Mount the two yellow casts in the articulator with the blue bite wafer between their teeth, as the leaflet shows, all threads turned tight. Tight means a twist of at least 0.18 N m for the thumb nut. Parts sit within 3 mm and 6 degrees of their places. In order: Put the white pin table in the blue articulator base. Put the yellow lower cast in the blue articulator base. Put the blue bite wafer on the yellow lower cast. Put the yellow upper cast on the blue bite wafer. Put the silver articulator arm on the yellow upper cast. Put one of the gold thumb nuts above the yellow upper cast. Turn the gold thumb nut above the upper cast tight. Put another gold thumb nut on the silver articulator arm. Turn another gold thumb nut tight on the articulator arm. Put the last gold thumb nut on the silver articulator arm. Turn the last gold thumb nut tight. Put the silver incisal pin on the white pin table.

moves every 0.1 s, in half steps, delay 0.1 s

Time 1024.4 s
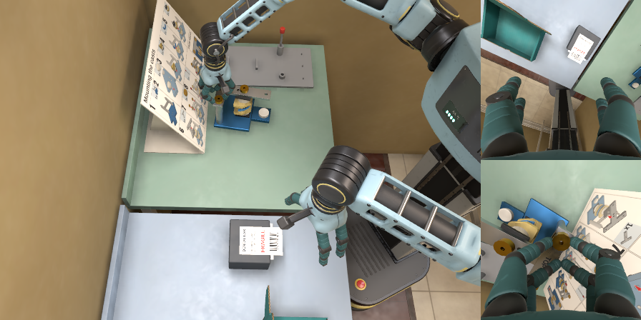C561 R486749441500600500408500460023t519481631i519521631m481508627r481493627e547647448 L539688317500600500456500590111t519566631i519434631m481434631r481566631e607643284

R501498498499480502500t500494500i500506500m500511502r500489502
R501498498499482502500t500496500i500503500m500512503r500488503
R501496496500488500500i500501500m500511503r500489503
Ri500499500r500492502
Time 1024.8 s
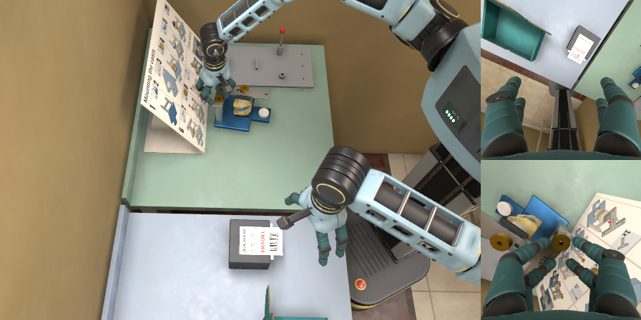C561 R485749441500600500413500451033t519476631i519525631m481517629r481483629e547648449 L538688317500600500456500590111t519566631i519434631m481434631r481566631e607643284

Rm500504501
R504498499m500503501r500497501
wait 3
R504498499499502502500t500505500i500495500m500495500r500505500
R504498499499506502500t500510500
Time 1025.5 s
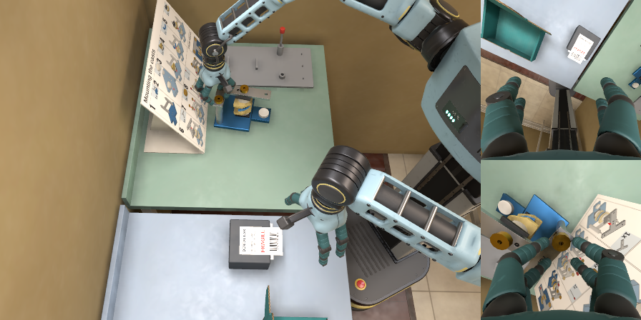C561 R485749441500600500414500450032t519476631i519524631m481523631r481477631e547648449 L539688317500600500456500590111t519566631i519434631m481434631r481566631e607643284

R506498502502516501500t500504500i500495500m500495500r500505500
R506496502502524501500t500505500i500495500m500495500r500505500
R506496500500522500500t500501500i500498500m500499500r500501500
R504498499500514500500t500506498i500493498m500494498r500506498
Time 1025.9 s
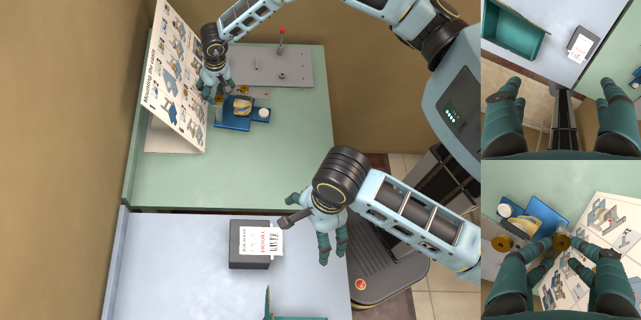C561 R486749441500600500410500456023t519481631i519521631m481518631r481482631e547647448 L539688317500600500456500590111t519566631i519434631m481434631r481566631e607643284

R504498499t500510496i500487495m500489495r500511495
Rt500512495i500483493m500485494r500515494
R504496499500502500500t500511496i500484494m500489495r500511495
Rt500511496i500484494m500493497
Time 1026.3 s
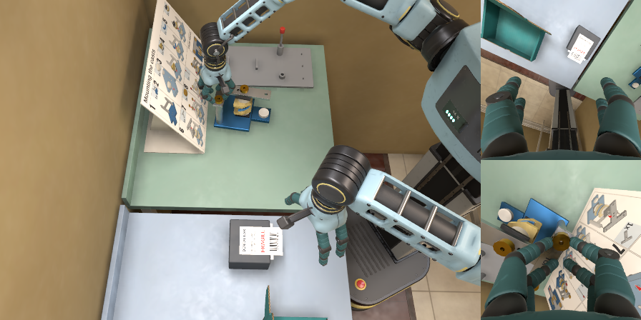C561 R486749442500600500407500462020t519483631i519519631m481507627r481493627e547647448 L539688317500600500456500590111t519566631i519434631m481434631r481566631e607643284

Rm500496499r500504499
hold
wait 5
R502496499500498500500t500506498i500492497m500498499r500502499
R502496499500494500500t500499500i500499500m500500499r500500499
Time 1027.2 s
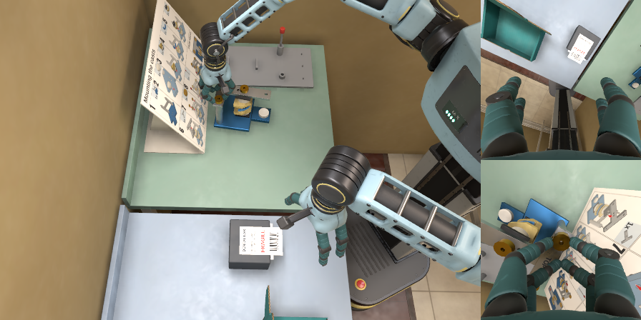C561 R486749442500600500407500462020t519483631i519519631m481507627r481494627e547647448 L538688317500600500456500590111t519566631i519434631m481434631r481566631e608643284

R501496498500488500500t500498500i500502500m500502500r500498500
R501496496499484502500t500496500i500504500m500504500r500496500
R501496496499482502500t500494500i500506500m500511502r500489502
R501496498500482500500t500494500m500512503r500488503
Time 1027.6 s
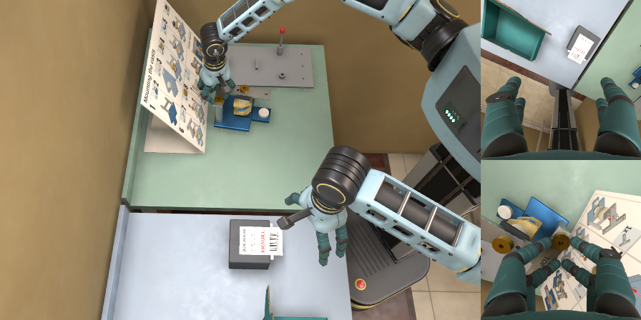C561 R485749441500600500411500455028t519478631i519522631m481511628r481490628e547647448 L538688317500600500456500590111t519566631i519434631m481434631r481566631e607643284

Rt500498500i500501500m500512503r500488503
R504498499500494500500m500508502r500492502
Ri500499500m500505501r500495501
Rm500503501r500497501
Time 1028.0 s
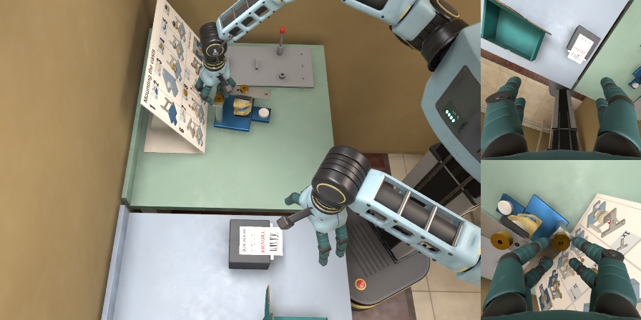C561 R485749441500600500413500450032t519476631i519524631m481522630r481478630e547648449 L538688317500600500456500590111t519566631i519434631m481434631r481566631e607643284

hold
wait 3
R502500501
hold
hold
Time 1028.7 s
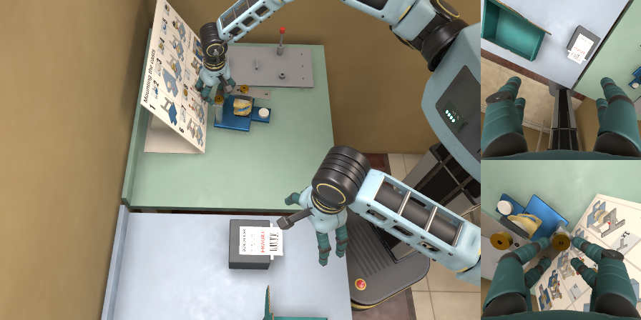C561 R485749441500600500413500450031t519476631i519524631m481523631r481477631e547648449 L539688317500600500456500590111t519566631i519434631m481434631r481566631e607643284

hold
R504496499500502500500t500504500i500495500m500495500r500505500
R504496499500506500500
R506496500500516500500t500504500i500495500m500495500r500505500
R508496500500524500500t500504500i500495500m500495500r500505500e498502499
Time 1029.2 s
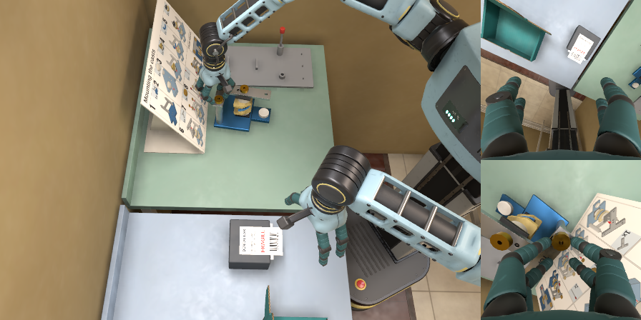C561 R485749441500600500412500453024t519480631i519520631m481519631r481481631e547648448 L539688317500600500456500590111t519566631i519434631m481434631r481566631e607643284

R508496500500522500500t500504500i500499500m500495500r500505500e498502499
R506498500500514500500t500501500i500497499m500498499r500502499e500504500
Rt500504498i500490496m500493497r500507497
Rt500508497i500484494m500488495r500512495
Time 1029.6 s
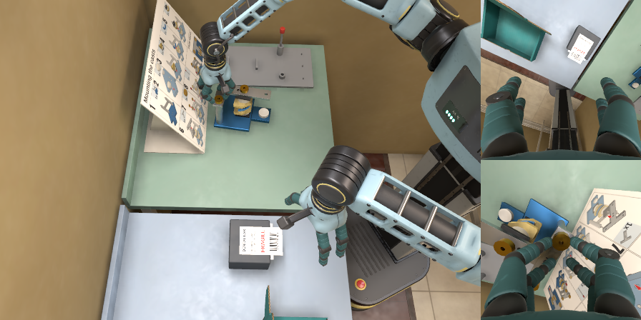C561 R486749441500600500407500462022t519481631i519519631m481515630r481485630e548647449 L539688317500600500456500590111t519566631i519434631m481434631r481566631e607644284

Rt500510496i500482493m500487494r500513494
Rt500510497m500489496r500511496
Rt500511497i500483494r500506498
hold
hold
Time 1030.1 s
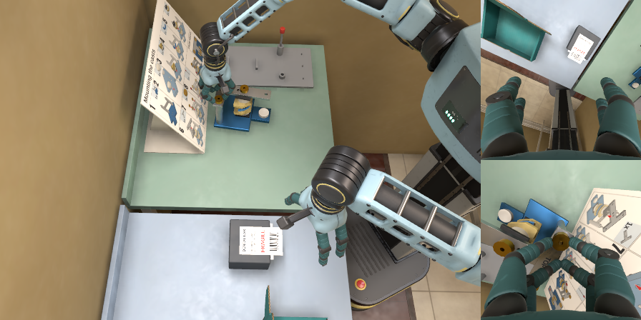C561 R486749441500600500407500463019t519482631i519518631m481506627r481494627e548647449 L539688317500600500456500590111t519566631i519434631m481434631r481566631e608644284

Rt500507497i500487495m500496498r500504498
R502496499500496500500t500502499i500495498m500499499r500501499
R502496499500490500500t500499500i500501500m500501500r500499500
R501496498500482500500t500497500i500503500m500503500r500497500
R501496496500480500500t500495500i500505500m500505500r500495500
R501498496499480502500t500494500i500506500m500512502r500488502
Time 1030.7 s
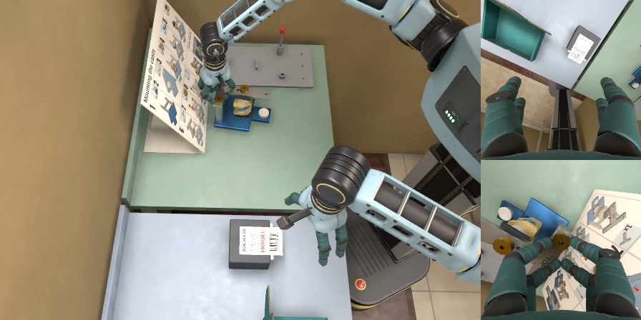C561 R486749441500600500410500456024t519480631i519521631m481508628r481492628e548648449 L538688317500600500456500590111t519566631i519434631m481434631r481566631e608644284

Rt500497500i500504500m500513503r500487503
R502498499i500501500m500511503r500489503
R502496499500498500500i500499500m500507502r500493502
Rm500504501r500496501
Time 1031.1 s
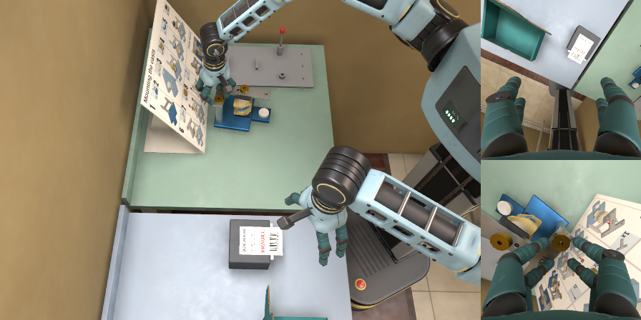C561 R485749441500600500413500450033t519476631i519525631m481520630r481480630e548648449 L539688317500600500456500590111t519566631i519434631m481434631r481566631e607644284

R504498499
hold
Rm500501500
Rt500505500i500495500m500496500r500504500
R504498499502504501500t500510500
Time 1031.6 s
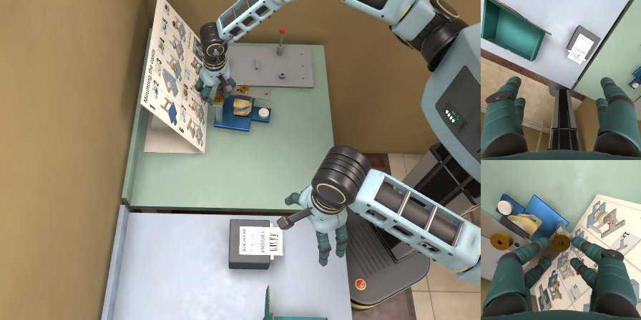C561 R485749441500600500413500450030t519477631i519523631m481523631r481477631e548648449 L539688317500600500456500590111t519566631i519434631m481434631r481566631e607644284

R504498499502508501500t500504500i500495500r500504500
R506498500500516500500t500504500i500498500m500496500r500504500
R506498500500522500500t500498500i500500499m500496500r500504500
R506498502500520500500t500499500m500496500r500504500
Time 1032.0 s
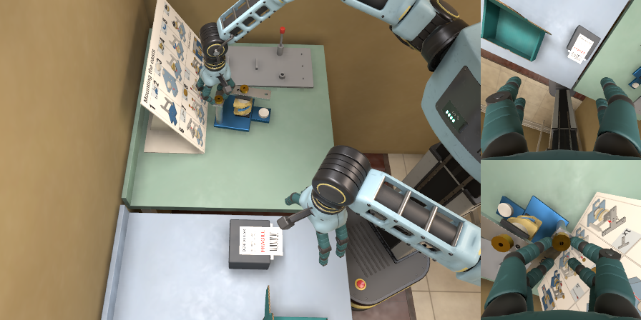C561 R486749441500600500411500455023t519481631i519521631m481518631r481482631e548648449 L539688317500600500456500590111t519566631i519434631m481434631r481566631e607644284

Rt500504499i500493498m500496499r500504499
Rt500509497i500486496m500491496r500510496
Rt500512496i500482494m500487494r500513494
hold
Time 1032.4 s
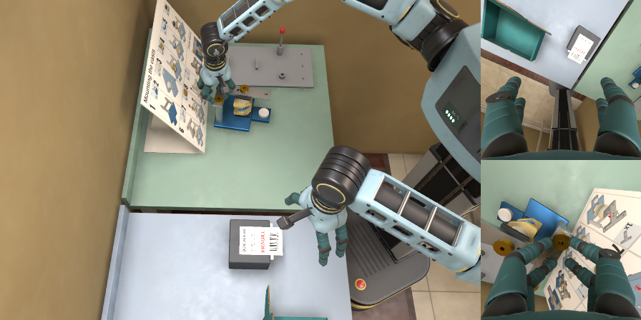C561 R486749441500600500408500462020t519482631i519519630m481510628r481491628e548647449 L538688317500600500456500590111t519566631i519434631m481434631r481566631e607644284

Rt500511496i500483494r500507497
hold
Rm500496499
hold
Rt500508498i500487496m500497499r500503499
Rt500503500i500496499m500499500r500501500
R502496499500496500500t500499500i500501500m500501500r500499500
R502498499500490500500t500497500i500503500m500503500r500497500
R501498498500482500500t500495500i500505500m500505500r500495500
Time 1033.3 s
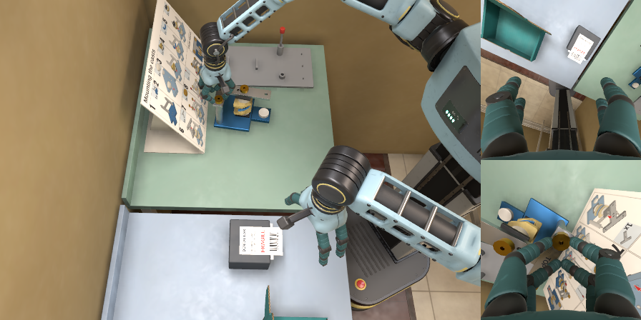C561 R486749441500600500409500460023t519480631i519520631m481508627r481492627e547647449 L539688317500600500456500590111t519566631i519434631m481434631r481566631e607644284

R499498496500472500500t500496500
R499498496500466500500t500498500i500502500m500506501r500494501
R499496496499474502500m500509502r500491502
Rm500510503r500490503
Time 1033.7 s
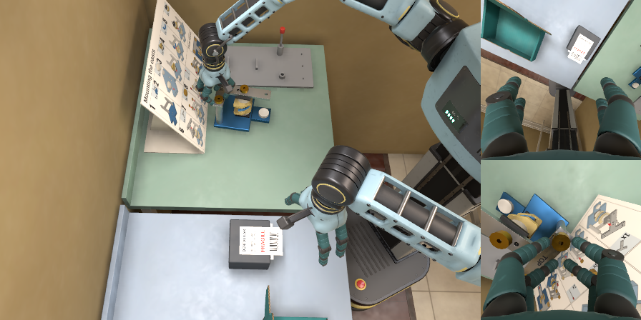C561 R485749441500600500416500446030t519477631i519524631m481513628r481487628e547648449 L538688317500600500456500590111t519566631i519434631m481434631r481566631e607644284

Rt500499500m500509503r500491503
hold
Rm500504501r500496501
hold
hold
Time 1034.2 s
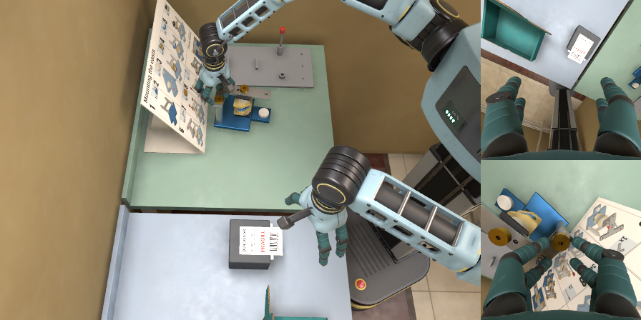C561 R485749441500600500418500443031t519476631i519524631m481523631r481477631e547648449 L539688317500600500456500590111t519566631i519434631m481434631r481566631e607644284

R504498501500502500500t500505500i500495500m500496500r500504500
R504500501500506500500
R506500502500516500500t500505500
R508498502500526500500i500499500m500496500r500504500
R508498502500532500500t500499500i500501500m500496500r500504500
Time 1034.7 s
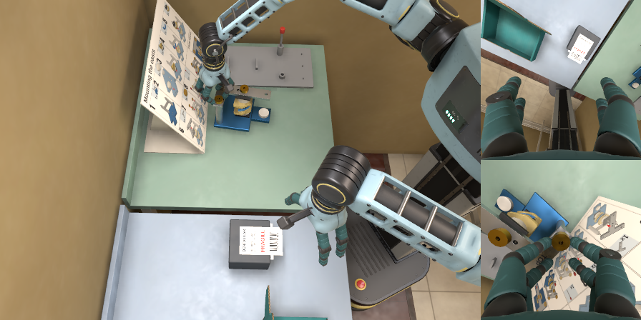C561 R485749441500600500415500448024t519480631i519521631m481519631r481481631e547648449 L539688317500600500456500590111t519566631i519434631m481434631r481566631e607644284

R508498500500532500500t500499500m500496500r500504500
Rt500503499i500496499m500498499r500502499
R506496500502510501500t500508498i500489497m500493497r500507497
R504496499t500512496i500483494m500487495r500512495
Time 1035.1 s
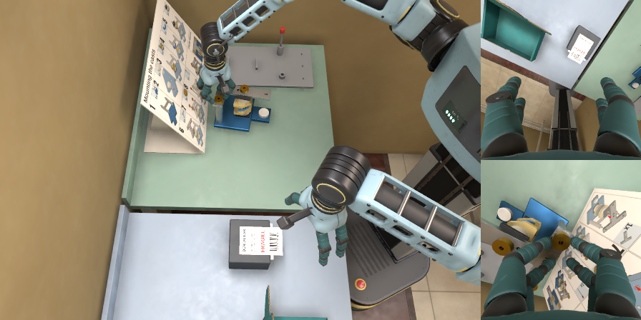C561 R486749442500600500407500463023t519481631i519520631m481516630r481484630e547647448 L538688317500600500456500590111t519566631i519434631m481434631r481566631e607644284

Rt500511496i500484494m500487495r500513495
Rt500511496i500483494
hold
hold
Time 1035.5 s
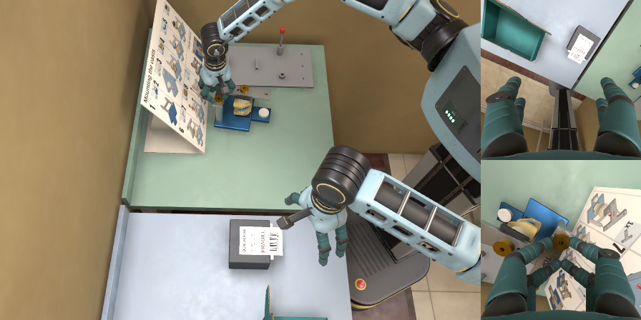C561 R486749442500600501407500463019t519482631i519518631m481506627r481494627e547647448 L538688317500600500456500590111t519566631i519434631m481434631r481566631e607644284

Rt500506498i500492497m500498499r500502499
R502496499500496500500t500501500i500501500m500499500r500499500
R502496499500488500500t500498500i500502500m500502500r500498500
R501498498500482500500t500496500i500504500m500504500r500496500
R501498498500482500500t500494500i500505500m500511502r500491502
R501498498500484500500i500505500m500512503r500488503
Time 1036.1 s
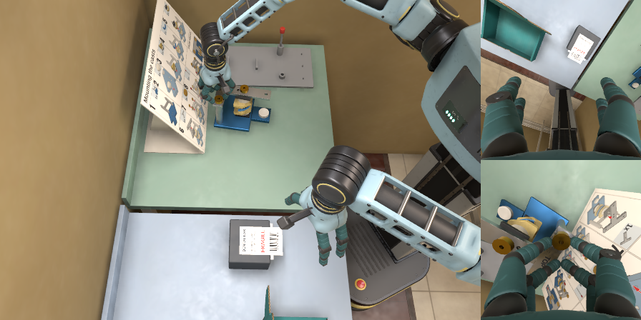C561 R486749442500600501410500457026t519479631i519521631m481509627r481491627e547648448 L539688317500600500456500590111t519566631i519434631m481434631r481566631e607644284

Rt500498500i500502500m500512503r500489503
R502498499500494500500m500508502r500491502
Ri500499500m500506501
hold
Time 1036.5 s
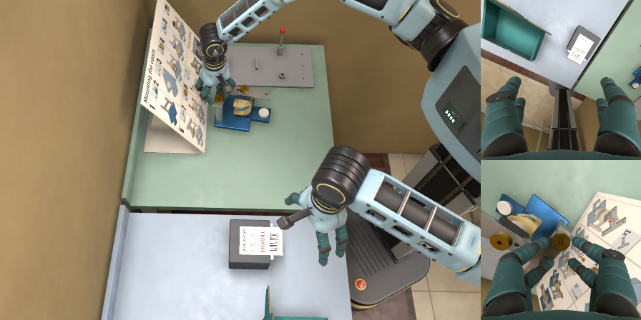C561 R485749441500600501413500451032t519476631i519525631m481521630r481479630e547648448 L539688317500600500456500590111t519566631i519434631m481434631r481566631e607644284

Rm500502501r500498501
hold
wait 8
R504478499
R504462499
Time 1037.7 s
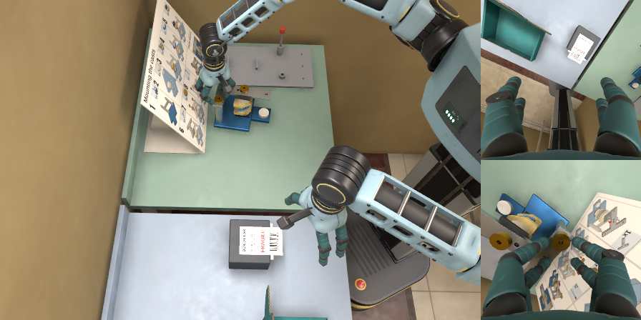C561 R485748441500600501413500451031t519476631i519524631m481524631r481476631e547648449 L538688317500600500456500590111t519566631i519434631m481434631r481566631e607644284

R504454499
R504460499
R504472499
hold
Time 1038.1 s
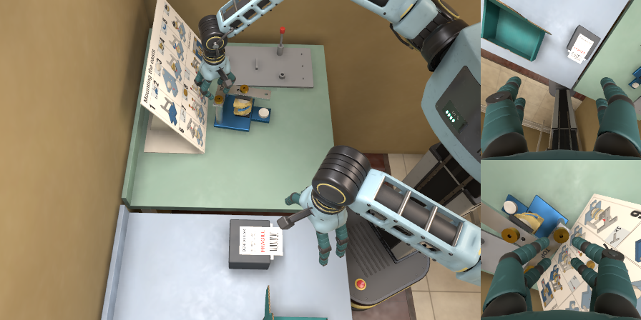C561 R485742441500600500413500451031t519476631i519524631m481524631r481476631e549643450 L539688317500600500456500590111t519566631i519434631m481434631r481566631e607644284

hold
hold
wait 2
R506496502500502500500e500508508 B500500502
R507496511e504506514 B500500505
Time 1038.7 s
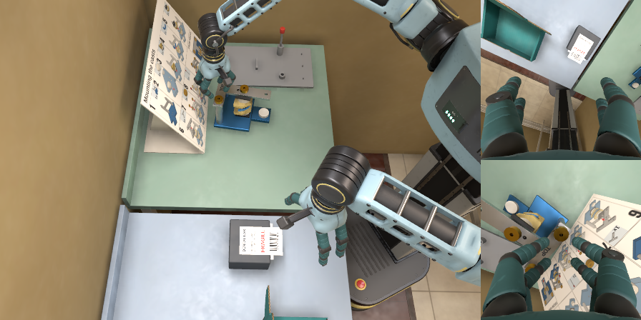C561 R485741441500600501413500451031t519476631i519524631m481524631r481476631e549643450 L539688317500600500456500590111t519566631i519434631m481434631r481566631e608643284

R511498520500504500500e505504516 B500500508
R515498527500506500500e507500517 B500500511
R519498535500506500500e509498519 B500500514
R520498544500508500500 B500500517
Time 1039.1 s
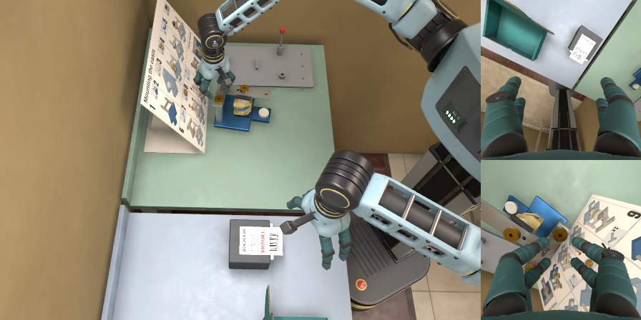C561 R485741441500600500413500451031t519476631i519524631m481524631r481476631e549643450 L540688315500600500454500589111t519566631i519434631m481434631r481566631e610643283

R524498551500508500500 B500500519
R525498556500510500500 B500500520
R526496558500510500500 B500500522
R528498561500512500500 B500500523
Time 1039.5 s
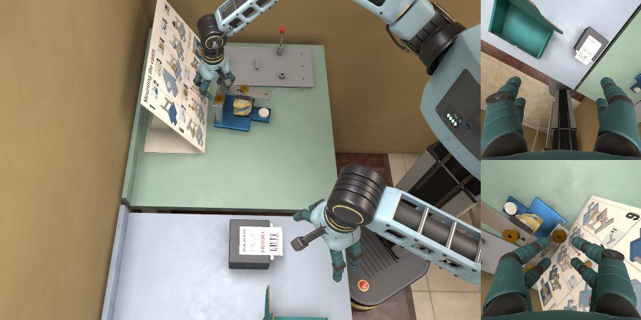C561 R485741440500600500413500451031t519476631i519524631m481524631r481476631e548642450 L544688308500600500449500586111t519566631i519434631m481434631r481566631e617643280

R529498563502512501500 B500500523
R529498563502512501500 B500500522
R528498561500510500500 B500500522
R526498558500510500500 B500500521
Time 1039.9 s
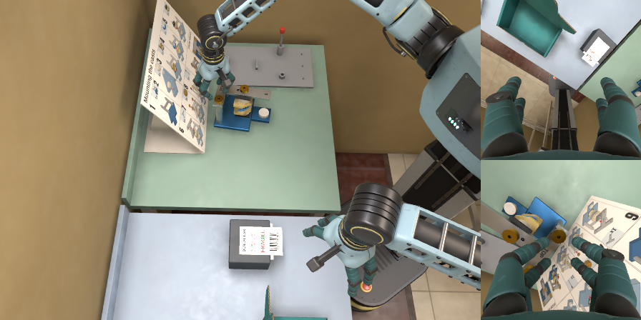C561 R485741440500600500413500451031t519476631i519524631m481524631r481476631e547640450 L549688301500600500443500582111t519566631i519434631m481434631r481566631e623643278

R525498554500508500500 B500500519
R521498548502508501500 B500500517
R519498541502508501500 B500500515
R517498532 B500500512
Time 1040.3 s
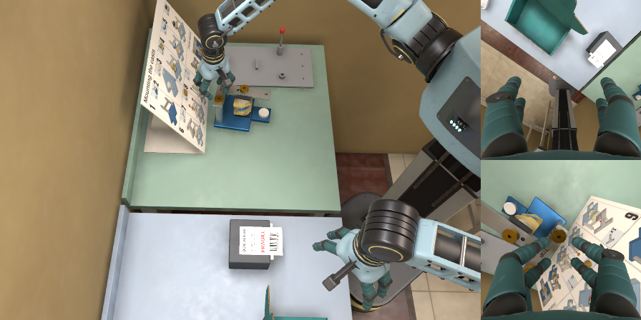C561 R485741440499600500413499451031t519476631i519524631m481524631r481476631e546639449 L554688295500600500439500579111t519566631i519434631m481434631r481566631e629643277

R513496525500504500500 B500500508
R510496516 B500500505
R508498509500502500500
R505498504
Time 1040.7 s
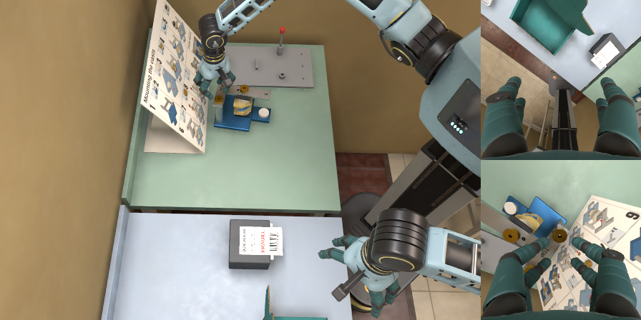C561 R485741441500600500413500451031t519476631i519524631m481524631r481476631e546639449 L556688293500600500437500578111t519566631i519434631m481434631r481566631e631643277

hold
hold
hold
R504498499500482500500
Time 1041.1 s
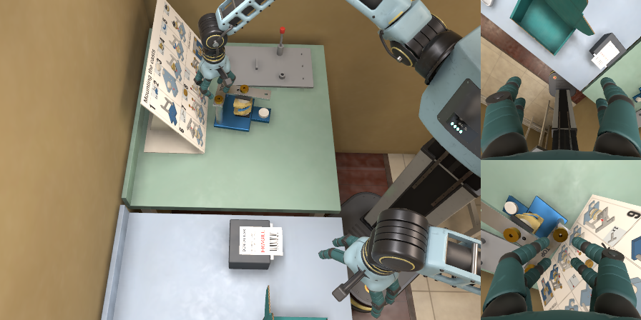C561 R485741441500600500413500451031t519476631i519524631m481524631r481476631e546639449 L556688293500600500437500578111t519566631i519434631m481434631r481566631e631643277

R504498499500462500500
R504498501500434500500
R506498502500414500500
R506498502500400500500
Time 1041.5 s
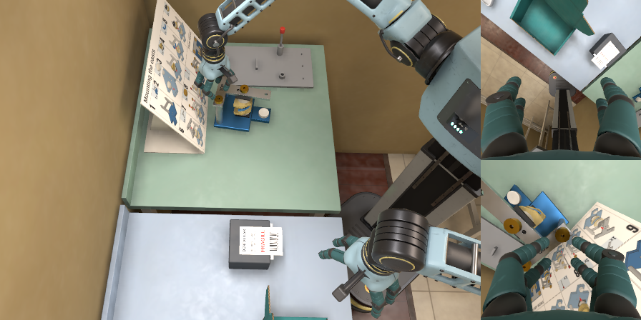C561 R485741441500600500433500426031t519476631i519524631m481524631r481476631e547640451 L556688293500600500437500578111t519566631i519434631m481434631r481566631e631643277

R506498500500392500500
R506498500500390500500
R506498500500388500500
R504496499500388500500
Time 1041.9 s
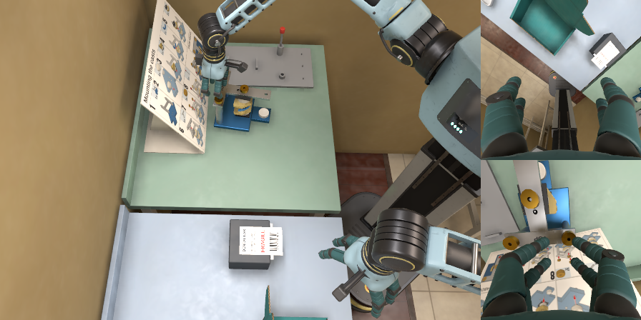C561 R486741441500600500484500401031t519476631i519524631m481524631r481476631e548643454 L556688293500600500437500578111t519566631i519434631m481434631r481566631e631643277

R504496499501388502500
R506498502501388502500
R506498502500388500500
R506498502500388500500
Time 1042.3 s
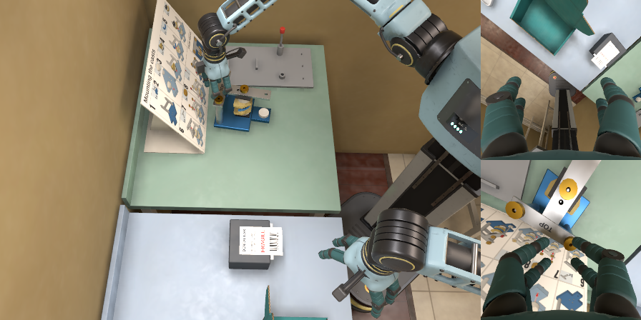C561 R486741441499600500549500413031t519476631i519524631m481524631r481476631e550646458 L556688293500600500437500578111t519566631i519434631m481434631r481566631e631643277

R506498502500390500500
R506498500500390500500
R506498500500388500500
R506498500502388501500
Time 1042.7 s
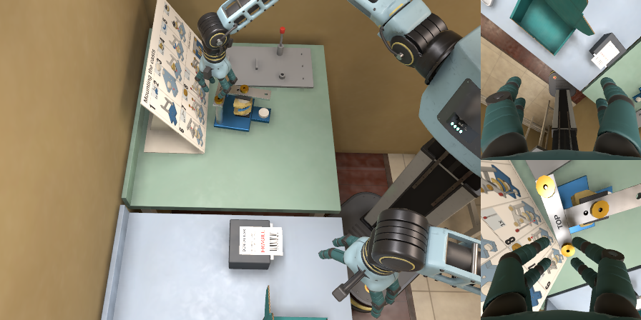C561 R486741442500600500596499470031t519476631i519524631m481524631r481476631e551650461 L556688293500600500437500578111t519566631i519434631m481434631r481566631e631643277

R506496500499388502500
R506498500499388502500
R506496502500388500500
R506498502502388501500
